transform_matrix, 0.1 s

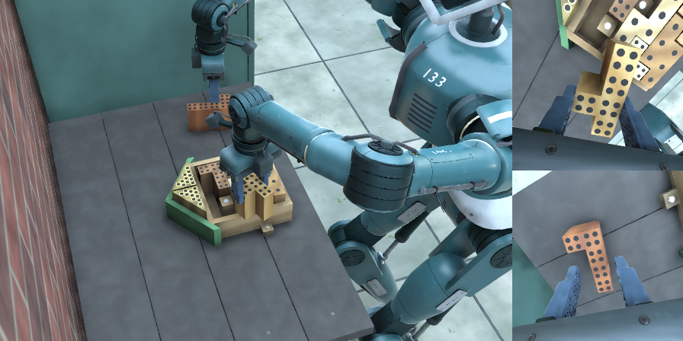R 487 -265 118, 0 0 -100, 7 100 0, 41. L 455 85 159, 0 0 -100, -86 -51 0, 50. Base. Camera 588 954 1147, -11 -68 -73, -99 16 0
right matrix: -0.998 0.068 0.002 0.487 0.068 0.998 -0.002 -0.265 -0.002 -0.002 -1.000 0.118; gripper: 0.041
left matrix: 0.508 -0.861 -0.001 0.455 -0.861 -0.508 0.001 0.085 -0.002 0.000 -1.000 0.159; gripper: 0.050
base: 0.000 0.000 0.000

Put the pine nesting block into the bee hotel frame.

right matrix: -0.998 0.068 0.002 0.487 0.068 0.998 -0.001 -0.265 -0.002 -0.001 -1.000 0.118
left matrix: 0.825 -0.566 -0.001 0.469 -0.566 -0.825 0.001 0.023 -0.002 0.000 -1.000 0.159; gripper: 0.041
